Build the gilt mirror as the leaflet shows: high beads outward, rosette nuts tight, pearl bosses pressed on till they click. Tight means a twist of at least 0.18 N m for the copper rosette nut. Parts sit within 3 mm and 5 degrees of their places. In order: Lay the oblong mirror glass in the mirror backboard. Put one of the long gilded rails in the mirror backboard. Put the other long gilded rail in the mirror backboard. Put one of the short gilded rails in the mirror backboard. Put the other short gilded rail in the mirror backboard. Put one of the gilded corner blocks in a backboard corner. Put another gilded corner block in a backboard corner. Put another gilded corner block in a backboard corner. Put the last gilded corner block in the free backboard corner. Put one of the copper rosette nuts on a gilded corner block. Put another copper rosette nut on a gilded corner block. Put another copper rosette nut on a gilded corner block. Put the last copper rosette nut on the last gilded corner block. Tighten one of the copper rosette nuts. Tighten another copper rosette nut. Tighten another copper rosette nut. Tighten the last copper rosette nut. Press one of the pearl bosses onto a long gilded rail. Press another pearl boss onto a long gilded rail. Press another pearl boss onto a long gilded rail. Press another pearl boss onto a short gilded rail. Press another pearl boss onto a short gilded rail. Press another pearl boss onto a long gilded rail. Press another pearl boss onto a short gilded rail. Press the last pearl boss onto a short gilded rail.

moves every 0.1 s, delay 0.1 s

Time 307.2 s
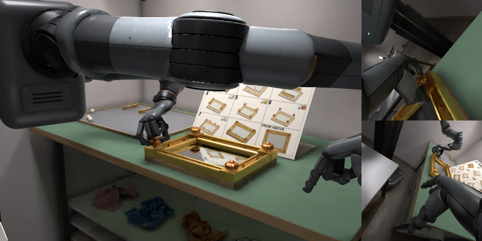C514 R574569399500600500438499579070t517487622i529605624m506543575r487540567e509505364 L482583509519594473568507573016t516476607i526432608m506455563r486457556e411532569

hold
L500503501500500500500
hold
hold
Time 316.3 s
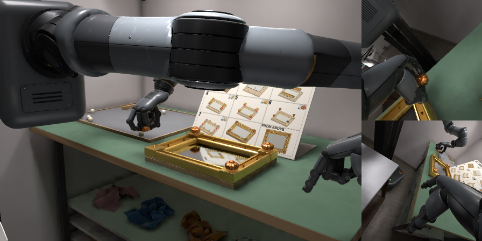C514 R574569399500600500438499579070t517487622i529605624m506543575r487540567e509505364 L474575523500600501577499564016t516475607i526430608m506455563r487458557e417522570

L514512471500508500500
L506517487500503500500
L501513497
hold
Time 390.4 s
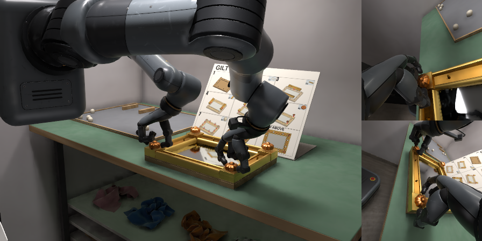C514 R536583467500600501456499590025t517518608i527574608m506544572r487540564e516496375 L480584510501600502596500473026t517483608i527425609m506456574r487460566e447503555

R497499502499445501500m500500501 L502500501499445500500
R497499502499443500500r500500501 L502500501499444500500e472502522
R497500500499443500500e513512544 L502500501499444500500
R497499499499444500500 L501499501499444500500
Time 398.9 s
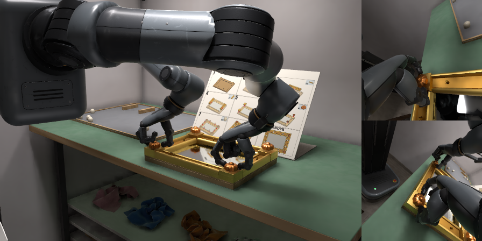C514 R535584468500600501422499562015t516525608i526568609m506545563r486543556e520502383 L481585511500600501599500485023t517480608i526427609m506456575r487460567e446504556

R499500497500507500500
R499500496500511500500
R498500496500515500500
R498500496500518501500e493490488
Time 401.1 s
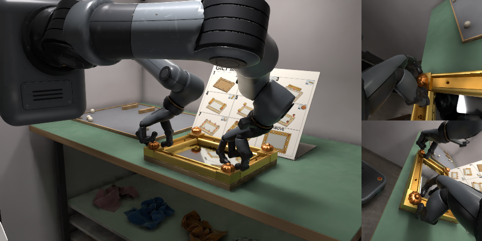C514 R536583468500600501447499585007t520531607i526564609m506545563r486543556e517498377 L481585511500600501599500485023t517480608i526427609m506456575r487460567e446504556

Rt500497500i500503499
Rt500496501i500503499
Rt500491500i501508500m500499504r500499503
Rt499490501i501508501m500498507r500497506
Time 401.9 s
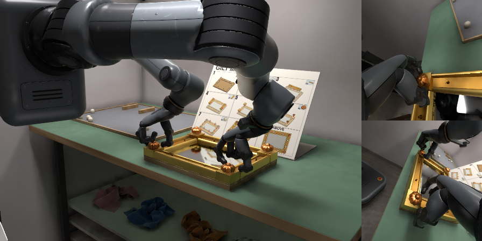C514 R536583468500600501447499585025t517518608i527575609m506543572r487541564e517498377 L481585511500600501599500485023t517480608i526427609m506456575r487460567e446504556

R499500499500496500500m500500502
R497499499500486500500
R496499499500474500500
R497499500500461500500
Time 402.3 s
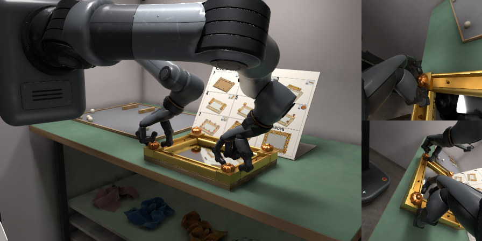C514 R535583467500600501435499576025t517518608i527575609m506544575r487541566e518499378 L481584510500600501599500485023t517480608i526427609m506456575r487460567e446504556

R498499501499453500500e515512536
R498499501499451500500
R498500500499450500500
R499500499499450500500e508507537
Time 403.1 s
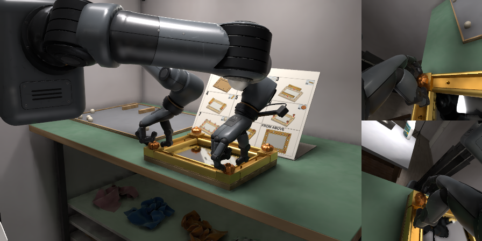C514 R533583467500600500418500443027t517518608i527578609m506544575r487541566e526507405 L481585510500600501599500485022t517480608i526427608m506456575r487460567e446504556

R501504499500460500500i500495500e501498512
R500503501499480499500i500496500
R500501501500494499500i500495500 Li500501500
hold
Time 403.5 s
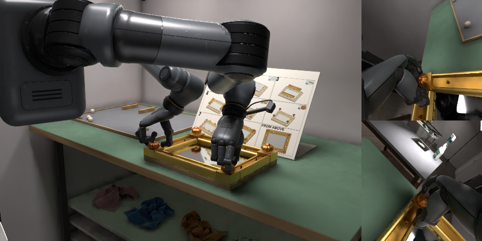C514 R533584466501600499453499412026t517518608i527576609m506544575r487541566e526506410 L481584510500600501599500485022t517480608i526427608m506456575r487460567e446504556

hold
Rt500505500i500499499 Li500501500
Rt500510500
Rt500511500i500500499
Rt500501500i500497500 Li500501500
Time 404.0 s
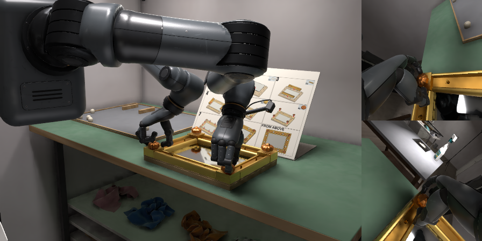C514 R533584466501600499453500412021t517522608i527576609m506544575r487541566e526506410 L481584510500600501599500485022t517480608i526427609m506456575r487460567e446504556

Rt500499499i499492498m500500498r500500498
Rt501505497i499486495m500500497r500500497
Rt501511496i498482493m500500497r500500497
Rm500500497r500500497
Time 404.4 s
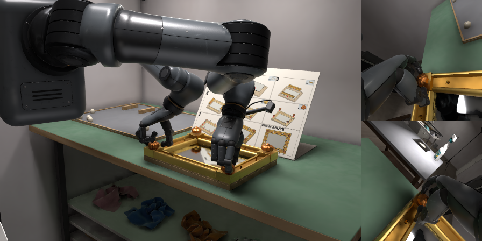C514 R533584466501600499453500412016t518527607i526574609m506544573r487541565e526506410 L481584510500600501599500485023t517480608i526427609m506456575r487460567e446504556

Rt501510497i499482493m500500497r500500497
Rm500500497r500500497
Rt501510496m500500497r500500497
Rm500500497
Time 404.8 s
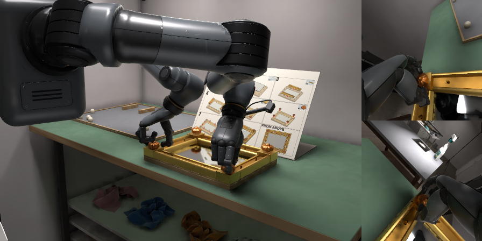C514 R533584466501600499453500412013t518529606i526574609m506544569r487541561e526506409 L481584510500600501599500485023t517480608i526427609m506456575r487460567e446504556

Rm500500497r500501497
Rm500500497 Li500502500
hold
Rm500501498r500501499
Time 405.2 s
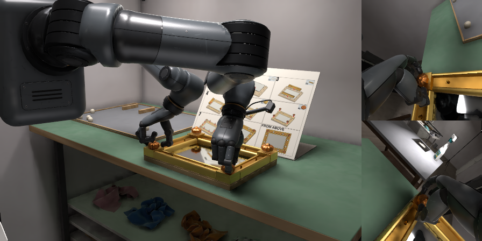C514 R533584466501600499453500412013t518529606i526574609m506544565r487542557e526506409 L481584510500600501599500485022t517480608i526427609m506456575r487460567e446504556

hold
R501500504500504499500 Li500501500
R501501504500512499500
R501501505501518500500
R500500506501520500500
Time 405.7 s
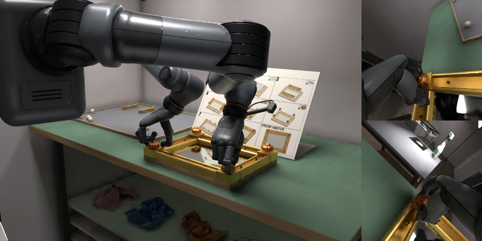C514 R533584465501600498446499416013t516529606i526573609m506545563r486543557e526507409 L481584510500600501599500485022t517480608i526427609m506456575r487460567e446504556

R500500501500499500500
Li500502499
Rt504510496
hold
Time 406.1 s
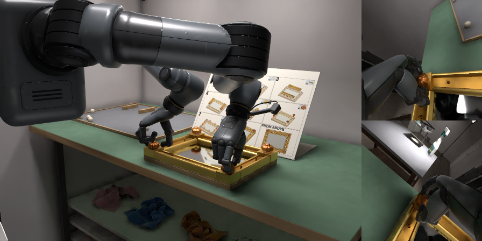C514 R533584465501600498442499419014t517529606i526573609m506545563r486543557e526507408 L481584511500600501599500485022t517480608i526427609m506456575r487460567e446504556

hold
R500501506500506499500
R500501508501510499500 L500500501
R499501509502511500500 Li500501500
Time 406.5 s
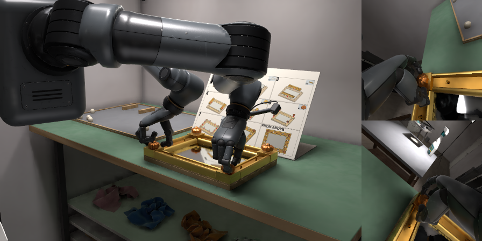C514 R533584465501600498439499421013t516529606i526573609m506545563r486543557e526507409 L481584510500600501599500485022t517480608i526427609m506456575r487460567e446504556

R500500501499498500500
hold
R500501502t504512496i498481492
Rt503513496i498481491
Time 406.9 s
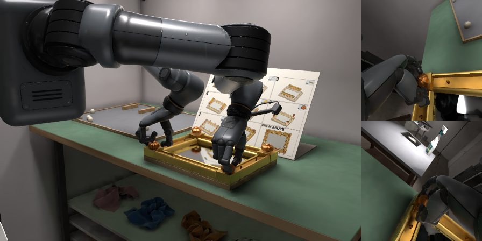C514 R533584465501600497438498421014t517528606i526572609m506545563r486543557e526508408 L481584511500600501599500485022t517480608i526427609m506456575r487460567e446504556

hold
R501500500500500500500
hold
Li500500499
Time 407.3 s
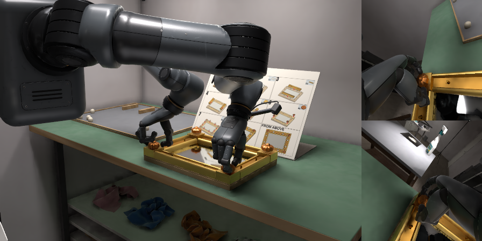C514 R533584465501600497439499421014t517528606i526572610m506545563r486543557e526507408 L481584510500600501599500485022t517480608i526427609m506456575r487460567e446504556

hold
R500500500500500500500
hold
hold
hold
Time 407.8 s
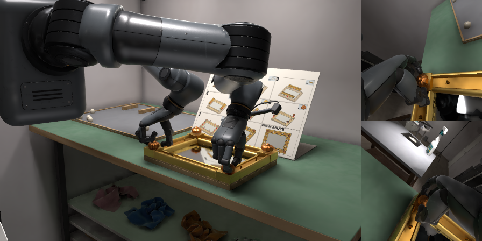C514 R533584465501600498439499421014t517528607i526571610m506545563r486543557e526507408 L481584511500600501599500485022t517480608i526427608m506456575r487460567e446504556

Rt504512496i499484493 Lt500502500i500498501
Rt501505498i499493497 Lt500504500i500496501
Rt500499500i500501500 Li500496500
Li500498500
Rt500498501i500502500
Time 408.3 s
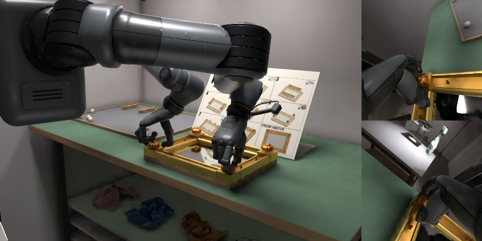C514 R533584465501600498439499421015t516527606i526572610m506545563r486543557e526507408 L481584511500600501599500485028t517484608i527423609m506456575r487460567e446504556

R500500500t500497500i500503500
Rt500494501i501505500m500500501
Rt500492501m500499505r500499505
Rt500492501m500498507
Rt501495500i500500499m500499507r500499505
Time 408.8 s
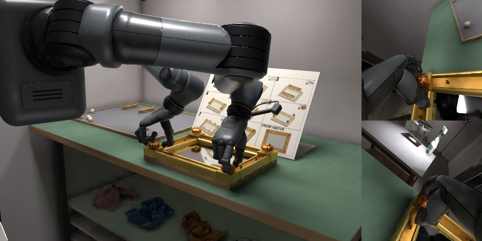C514 R534584465501600497439498421023t516521608i527577610m506544565r487542558e526507408 L481584511500600501599500485028t517484608i527423609m506456575r487460567e446504556

R500500501m500500506r500499505
Rm500501504r500499505
R500499500t500499500
R500490500500501500500 L500490500
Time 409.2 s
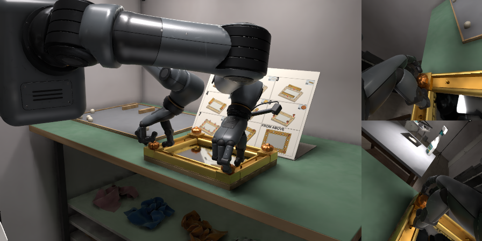C514 R534584465501600497439498421027t517516608i527577609m506543573r487540565e526507408 L481584511500600501599500485028t517484608i527423609m506456575r487460567e446504556

R500480502m500500501e501483499 L500479501
R504478508500508500500e502479507 L501478503500492500500
R509483514500517500500 L503484507500483500500
R513490519500523500500 L505491511500478501500e490496509
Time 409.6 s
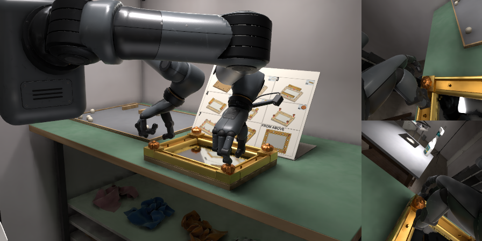C514 R534577466501600498434499425028t517516608i527577609m506544575r487540566e527502409 L481578511501600501599499490028t517484608i527423609m506456575r487460567e444500558

R516496521500525500500 L507496511500475501500e490496509
R516500520500526500500 L507499510500474501500e489499510
R515500518501526500500 L506499510499474501500e488500510
R515498519501526500500 L506499510499474500500
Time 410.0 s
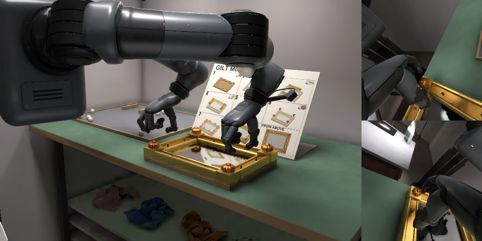C514 R541574475499600497411498454028t517516608i527577609m506544575r487540566e527502415 L484575516499600501596500527028t517484608i527423609m506456575r487460567e440499562

R515500519500526500500 L505500510500475500500
R515500520501526499500 L506499510500475501500
R516500519501525499500 L506499510500474501500
R516500519501525500500 L506500510500474500500e484498510
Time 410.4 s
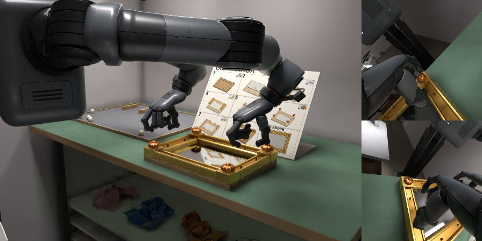C514 R548574484499600498400498493028t517516608i527577609m506544575r487540566e526505420 L486575520499600500578501562028t517484608i527423609m506456575r487460567e434500566

R516500519500526500500 L506500510499474500500e484496510
R516500519500526499500 L505500510499474500500
R516499519501526499500 L505500510500475500500
R516500519501525499500 L506499510500475500500
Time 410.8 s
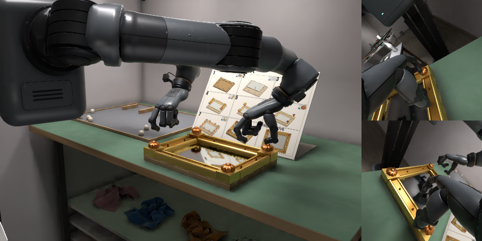C514 R555574492498600499405498532028t517516608i527577609m506544575r487540566e526506424 L489575525499600499547501588028t517484608i527423609m506456575r487460567e427499570

R517501518501525499500 L507499509500474500500
R517501518501526499500e500500499 L506500509500474500500e483494506
R517502518500526499500 L506500509500475500500e484493506
R515504516500523499500 L506500509500475500500e482494505
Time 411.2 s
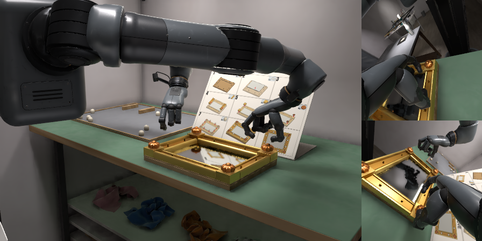C514 R562574501498600501425498567028t517516608i527577609m506544575r487540566e525507425 L492575529499600499509501600028t517484608i527423609m506456575r487460567e419498573

R512507514501519498500 L506501509499474500500e483493504
R508506508501512499500 L506500509499474500500
L506499509500474500500
R500500500500501499500 L506500508500474500500
